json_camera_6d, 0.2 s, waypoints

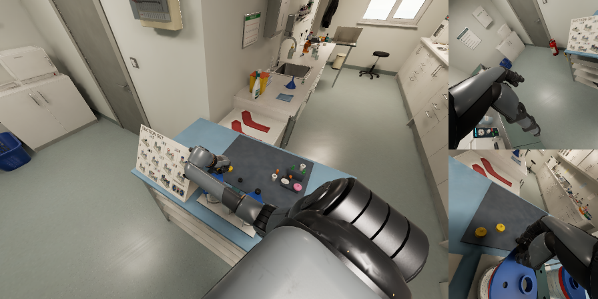R -20 108 824, 1 70 71, 81 -42 41, 19, tips 16 28 123, 25 63 125, 6 63 124, -14 43 56. L -577 248 70, 0 71 71, 62 56 -56, 96, tips 17 13 122, 29 -106 123, 6 -107 125, -18 -107 121. Base. Head -38 45. Camera 826, 0 -71 -71
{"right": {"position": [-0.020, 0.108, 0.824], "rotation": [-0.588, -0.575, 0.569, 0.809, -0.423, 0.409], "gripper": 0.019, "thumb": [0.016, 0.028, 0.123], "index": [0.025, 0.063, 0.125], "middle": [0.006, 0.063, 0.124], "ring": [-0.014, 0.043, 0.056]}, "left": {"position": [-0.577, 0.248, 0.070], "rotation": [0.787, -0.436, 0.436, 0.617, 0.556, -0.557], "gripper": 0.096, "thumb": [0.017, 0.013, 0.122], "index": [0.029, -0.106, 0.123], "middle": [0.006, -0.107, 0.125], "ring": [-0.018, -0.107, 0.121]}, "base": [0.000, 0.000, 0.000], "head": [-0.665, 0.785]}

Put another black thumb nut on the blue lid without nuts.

{"right": {"position": [-0.020, 0.108, 0.824], "rotation": [-0.816, -0.407, 0.409, 0.577, -0.572, 0.583], "gripper": 0.022, "thumb": [0.016, 0.025, 0.123], "index": [0.025, 0.065, 0.125], "middle": [0.006, 0.065, 0.124], "ring": [-0.013, 0.042, 0.056]}, "left": {"position": [-0.577, 0.248, 0.070], "rotation": [0.787, -0.436, 0.436, 0.617, 0.556, -0.557], "gripper": 0.096, "thumb": [0.017, 0.013, 0.122], "index": [0.029, -0.106, 0.123], "middle": [0.006, -0.107, 0.125], "ring": [-0.018, -0.107, 0.121]}, "base": [0.000, 0.000, 0.000], "head": [-0.663, 0.785]}
